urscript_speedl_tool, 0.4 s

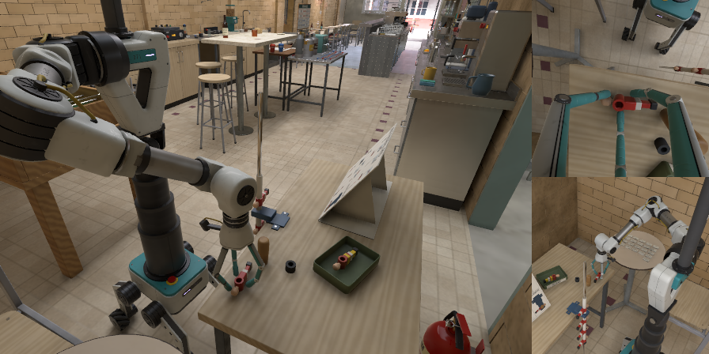R -59 638 544, 0 100 0, 72 0 70, 43, tips 0 -28 199, 24 14 200, -24 14 199. Base. Camera 661, 1 50 86, 100 -2 0

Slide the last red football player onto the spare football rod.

speedl(in_tool([-0.001, 0.000, 0.002, 0.00, 0.00, -0.05]), a=5)
rq_move(192)
set_thumb([0.000, 0.000, 0.000])
set_index([0.000, 0.000, 0.000])
set_middle([0.000, 0.000, 0.000])
set_base([0.000, 0.000, 0.000])
